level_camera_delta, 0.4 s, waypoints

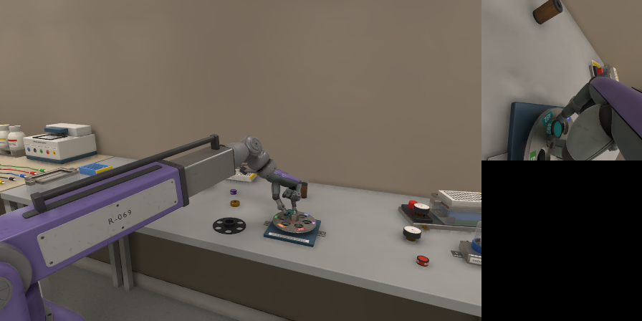R 155 386 825, 20 91 -38, 89 0 46, 5, tips 15 29 121, 16 64 122, 7 33 70, -8 28 64, -17 31 57. Base. Camera 431, 0 27 96, 100 0 0

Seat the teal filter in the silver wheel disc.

R500500500500500500498t500499500i500501500m500500500r500499500l501500502 B500500500
